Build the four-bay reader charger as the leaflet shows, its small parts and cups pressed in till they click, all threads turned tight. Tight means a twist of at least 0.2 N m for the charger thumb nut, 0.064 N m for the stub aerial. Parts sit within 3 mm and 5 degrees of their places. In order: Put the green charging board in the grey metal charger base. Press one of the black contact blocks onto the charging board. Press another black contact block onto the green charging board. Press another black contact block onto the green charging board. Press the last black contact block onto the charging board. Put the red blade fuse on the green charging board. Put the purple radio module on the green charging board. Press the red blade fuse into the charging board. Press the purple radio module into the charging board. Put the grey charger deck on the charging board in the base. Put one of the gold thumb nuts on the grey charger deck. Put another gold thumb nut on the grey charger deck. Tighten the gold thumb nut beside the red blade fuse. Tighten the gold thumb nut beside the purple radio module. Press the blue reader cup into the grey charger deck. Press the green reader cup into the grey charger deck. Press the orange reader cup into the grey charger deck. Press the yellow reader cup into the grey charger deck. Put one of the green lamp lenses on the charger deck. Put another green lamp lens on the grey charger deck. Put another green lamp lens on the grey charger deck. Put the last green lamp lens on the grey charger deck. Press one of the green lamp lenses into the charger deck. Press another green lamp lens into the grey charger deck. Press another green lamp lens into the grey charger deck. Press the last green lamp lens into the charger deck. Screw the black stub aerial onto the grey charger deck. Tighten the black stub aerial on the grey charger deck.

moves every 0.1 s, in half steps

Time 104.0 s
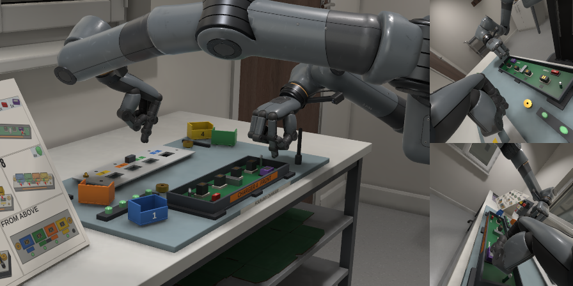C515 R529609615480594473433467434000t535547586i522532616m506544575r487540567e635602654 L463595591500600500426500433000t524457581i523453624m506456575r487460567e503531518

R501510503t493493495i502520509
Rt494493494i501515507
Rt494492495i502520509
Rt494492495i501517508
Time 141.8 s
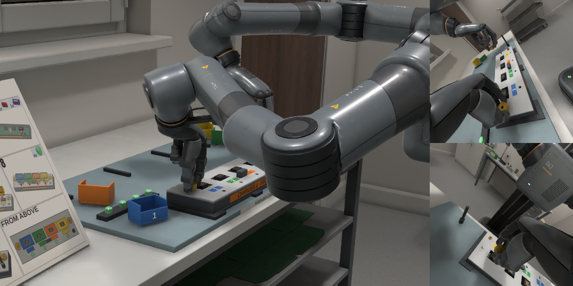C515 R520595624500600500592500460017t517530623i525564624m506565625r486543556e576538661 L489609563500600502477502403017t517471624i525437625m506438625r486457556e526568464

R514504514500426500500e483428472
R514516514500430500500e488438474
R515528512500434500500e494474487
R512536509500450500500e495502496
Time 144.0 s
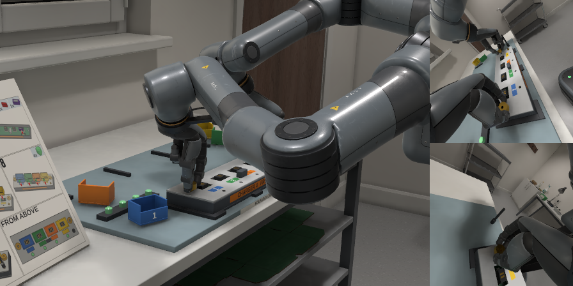C515 R525607627501600502596499529018t517530623i525564624m506564624r486543556e572530656 L489609563500600502477502403017t517471624i525437625m506438625r486457556e526568464

R500510500
R500510500
R500510500
R500512500
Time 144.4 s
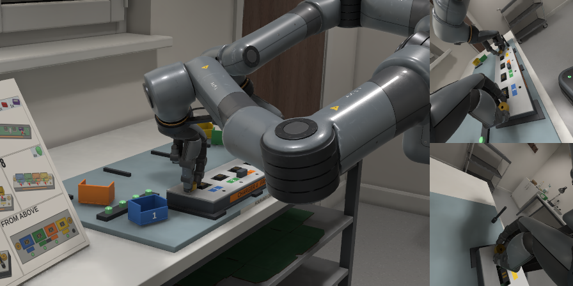C515 R525609627501600502596499529018t517530623i525563624m506564624r486543556e572531656 L489609563500600502477502403017t517471624i525437625m506438625r486457556e526568464

R500500500t501509498i500495499 L500500500
Rt501510497m500496499
hold
hold
hold
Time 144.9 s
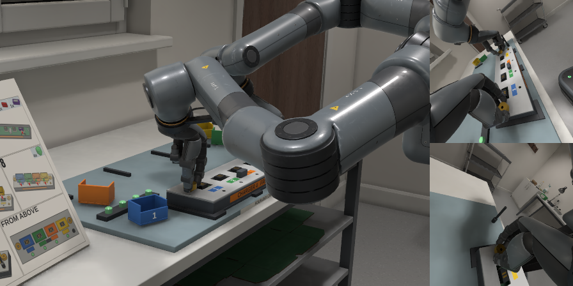C515 R525609627501600502596499529018t517530623i525564625m506565624r486543556e572531656 L489609563500600502477502403017t517471624i525437625m506438625r486457556e526568464

hold
R499498502497536501500 L498500499497538501500
R499494504497576503500t500507498i500496498m500496499 L496500499493576502500
R499496504497600501500e524502526 L496500500494600500500
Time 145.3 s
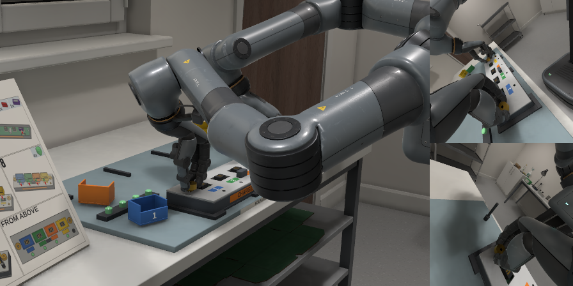C515 R525609628500600500600500491018t516530623i525564624m506565624r486543556e574532658 L489609563499600500443499418017t517470624i525436625m506437625r486457556e522569470

R500496504498612499500t501509498i500495498m500495498 L498500499498614499500
R501496503500616500500t502510498m500494498e551492545 L498500499500618500500e448492594
R501496503500616500500i500494499 L499500502497618501500e447452585
R503494503500606500500 L499500502497606501500e452428570
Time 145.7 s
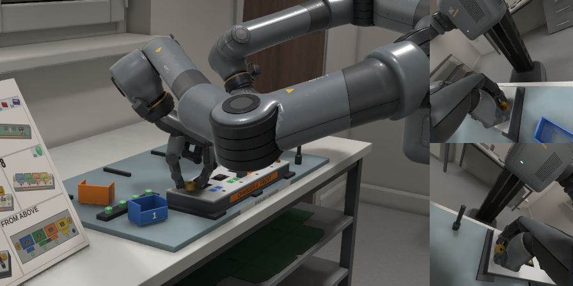C515 R526609628500600500558500419017t516531623i525564624m506565625r486543556e584531667 L488609563499600500400499490017t517470624i525436625m506437625r486457556e510565489

R504496501498590499500 L500500500498590499500e466432556
R502496501497554501500m500493497 L498500499500552500500
L500500500500518500500e494482511
hold
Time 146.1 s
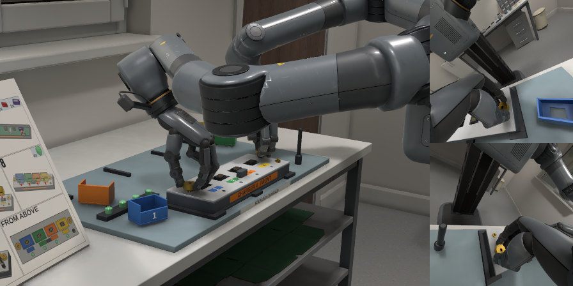C515 R526609628500600499529499404017t516531623i525563625m506565624r486543556e593529672 L488608563500600500403500523017t517470624i525437625m506437625r486457556e506556496

R499496502
R499496502500500500500
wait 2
Rt501505499i500497499m500496499 Lt500494498i500504499m500503499
R499494504502494501500t500501500i500499500m500499500 L500498500500494500500t500501500i500501500m500501500e500488496
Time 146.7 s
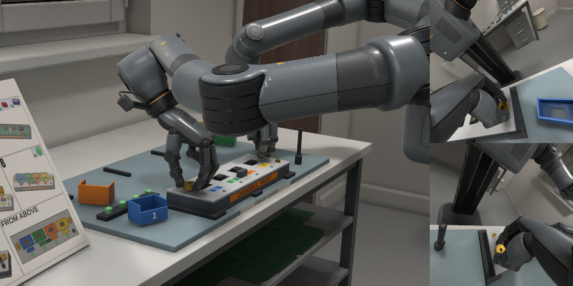C515 R526609628500600499529499404018t516531623i525564625m506566625r486543556e593529672 L488608563500600500403500523017t517471624i525437625m506437625r486457556e505556496

R497494503502462501500t500499500i500501500m500501500 L500498500500462500500i500499500m500499500e502478477
R497496503499426502500t500498500i500501500m500501499 L500498500500428500500t500501500i500498500m500498500
R496500500499400502500t500497500i500501500m500501499e434514458 L500500500500402500500t500501500i500498500m500498500
R496502499502388501500t500497500i500501500m500502500 L501500498500388500500t500502500i500497500m500497500
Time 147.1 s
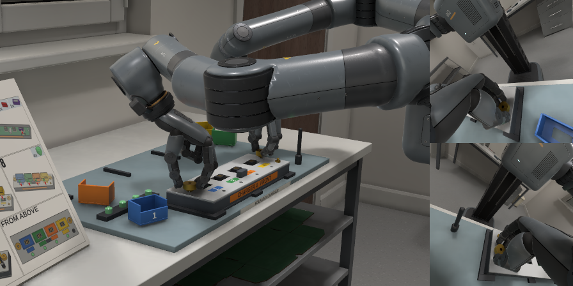C515 R526608628500600499570500429023t516529623i525567625m506568625r486543556e584531667 L488608564499600499403499475022t517473624i525434625m506435625r486457556e508552487

R497500497502382501500i500501499m500502500e438504449 L501498496502382501500t500503500i500496500m500496500r500501504
R498500495502384501500 L503498499502382501500t500502500r500501505
R500500496502394501500m500500499 L503498499503392499500i500499500r500501505
R501500496502412501500t501502500i500497500m500497500r500498510e482494480 L504498500503412499500t500495499i499506499m500504499r500502507
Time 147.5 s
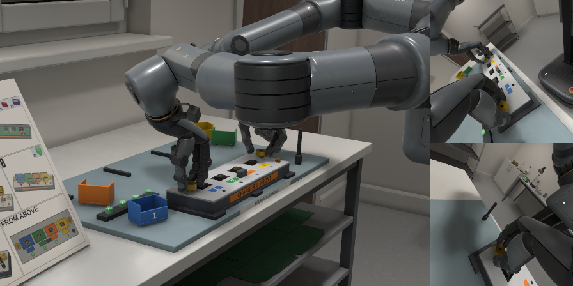C515 R525608627500600499600500506026t516527623i525569624m506570624r486543556e574532658 L488608563500600499456499410028t517475624i526431625m506431625r487458561e518545468

R501502498500448500500t501504500i500501500m500495500 L504500501502448501500t500493499i499508499m500506499
R500502500500486500500 L502502501502486501500t500494500m500506500
R499502502500524500500t500503500m500498500 L498502499500524500500i500500499m500499500
R499502502500554500500t500499500 L498502499500554500500t501498499i500503499m500502499
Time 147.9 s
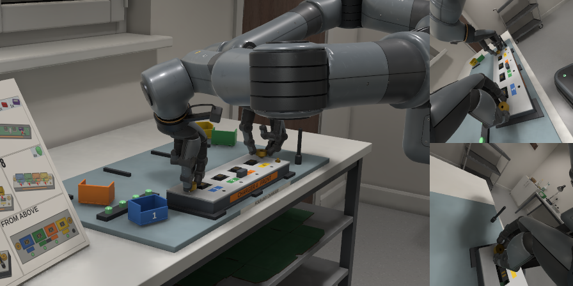C515 R525608627500600499598500521022t516530623i526569624m506567625r487541566e573532657 L488608563500600499470499405019t517470624i525435625m506435625r487460567e520543465

R499502504501582498500t501504499i500497500m500497499e516500515 L497502501500582500500t501493498i500506499m500504498r500500498
R500500504501604498500t501508498i500495499m500495498r500500497 L499502502500604500500t501489496i499509498m500507497r500500497
R502500505500612500500t502512497i500494499m500494498e543498540 L499500502498612499500t500490497m500506498r500500497e452536589
R505500504500614500500m500493497r500500497 L499500502498614499500i499507498r500500497
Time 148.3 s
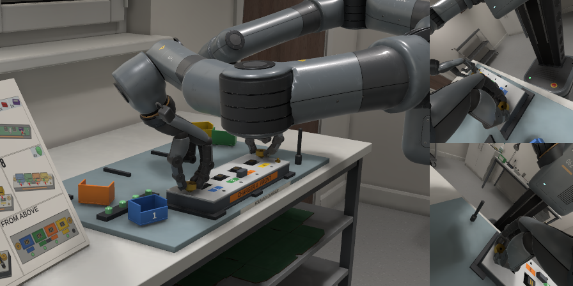C515 R525608628500600500588500452018t516532623i525567624m506566625r487541564e579532663 L488609563500600500414500448017t517469623i525436625m506436624r487460564e511552479

R506498502500614500500i500495499m500492497r500500497e567484549 L499500502499614502500r500500497
R504498501498614499500t501510497 L501500503499612502500r500500497e473496582
R504498501498614499500r500500497 L501502503497612501500r500500497e474456580
R506500502500614500500 L503502503497614501500e478420571
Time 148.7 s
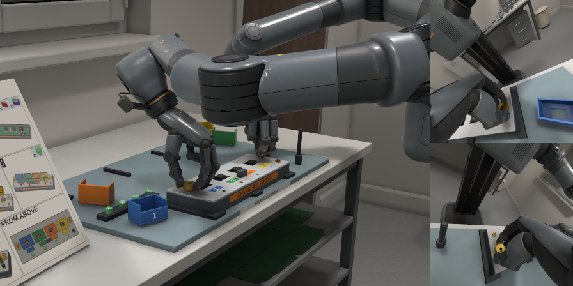C515 R526608628501600501521500402018t517532623i525566624m506566624r487541561e594527673 L488609564500600500405500531017t517470623i525437624m506436624r487460560e504550498

R506500500500614500500r500501497e555482519 L503502503499614502500t500489497r500499498e487408563
R504498500499612502500e579450512 L502502501500610500500e496418550
R504498500499594504500 L503502499498592499500e501446530
R504500500499570502500t501507498i500496499m500494498r500501499 L504502500499568502500t500491498i500504499m500503499r500499499e503464516
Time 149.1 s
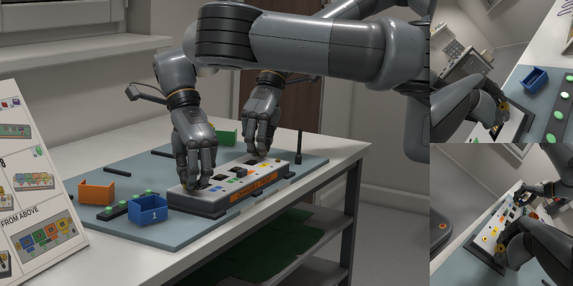C515 R527608628501600500445500416018t516532623i525567624m506567625r487542558e610518675 L488608564500600499455501590017t517470623i525437624m506437624r487459558e503534508

R503498499500538500500t500502499i500499499m500498499r500500501 L503500499499538502500t500497500i500501500m500501500r500500499
R502496501499508502500t500499500i500500499m500500499 L503500499500508500500t500501500i500499500m500499500r500501501
R501498503499476502500t500499500i500501500m500501500r500499501 L503500499500476500500i500498500m500498500r500501501e501498498
R499498502500448500500t500498500i500502500m500501500 L502500501500446500500t500501500i500498500m500498500
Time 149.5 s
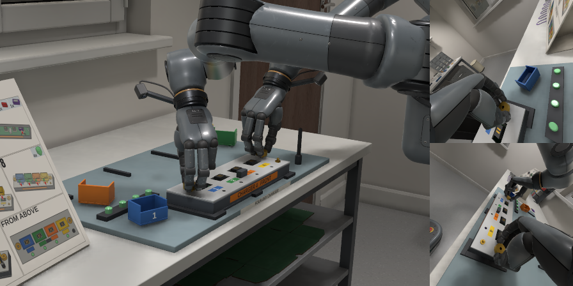C515 R527608628500600500438500422021t516531623i526569624m506568625r487542559e611515675 L488608564500600499464501593021t518473624i525435625m506436624r487460558e503531509

R497500501500418500500e459552506 L500500500499418502500t500501500i500498500m500497500
R497500501500396500500 L498502499501398503500i500498500e502500477
R496498499500386500500 L497500497502388501500t500501499
R498500499500386500500i500499500e412540471 L499498497500386500500
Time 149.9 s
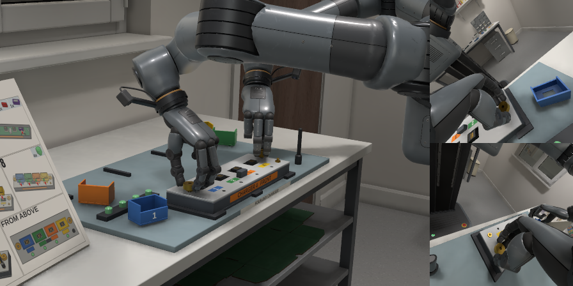C515 R526608628500600500505500400024t516529623i526570624m506569625r487541559e599527674 L488609564499600499411500546024t517474623i525433625m506433624r487460558e504532504

R498500499500386500500t500499500i500498500 L501498498500386500500i500499500r500500503
R496500499500386500500t500497501i500498501r500499504e417520454 L501500498502386501500t500501500m500499500r500500505e520486424
R496500499502386501500 L499500497502386501500r500500506
R496500499504386501500r500500504e437506451 L499498497502386501500e537476413
